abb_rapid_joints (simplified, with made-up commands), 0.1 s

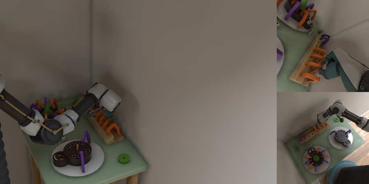R joints 21 28 78 53 -65 -69, 551 -378 105, 30 -16 -94, 59 81 5, 0, tips 15 35 125, 16 57 127, 7 44 75, -10 40 66, -22 39 59. Torso joints 460. Base. Camera -668 -1060 1156, 77 35 -54, 45 -89 7
MoveAbsJ [20.9,28.0,78.1,53.3,-65.4,-69.4], v10, fine, tool0;
g_MoveTo 0.4;
Set_thumb [14.8,34.8,124.7];
Set_index [16.0,56.7,126.6];
Set_middle [6.6,43.6,74.6];
Set_ring [-9.8,40.0,66.2];
Set_little [-21.7,39.2,59.1];
Set_torso [459.9];
Set_base [0.0,0.0,0.0];

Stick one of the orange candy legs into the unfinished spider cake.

MoveAbsJ [20.9,28.6,79.7,53.3,-66.5,-68.1], v80, fine, tool0;
g_MoveTo 0.0;
Set_thumb [15.8,41.8,121.7];
Set_index [17.0,49.7,122.6];
Set_middle [6.6,43.6,71.6];
Set_ring [-9.8,40.0,64.2];
Set_little [-20.7,39.2,58.1];
